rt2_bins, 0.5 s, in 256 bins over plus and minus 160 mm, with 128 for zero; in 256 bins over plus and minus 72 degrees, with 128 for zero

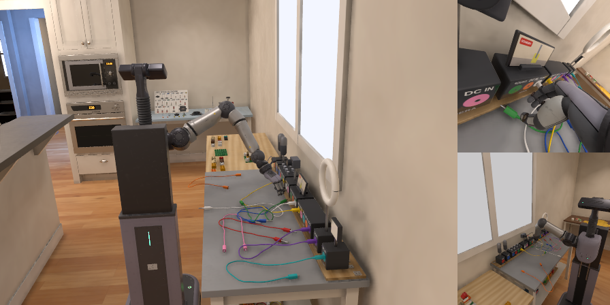R -75 -640 869, 3 -25 -97, -90 -44 8, 21, tips 12 23 104, 18 56 105, 4 56 106, -11 57 103. Base. Camera -1713 -326 1582, 96 -4 -29, -5 -100 -4

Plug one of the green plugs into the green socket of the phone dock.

0 128 127 128 129 123 134 188 128 128 128 128 128 128 128 128 128 128 128 128 128 128 128
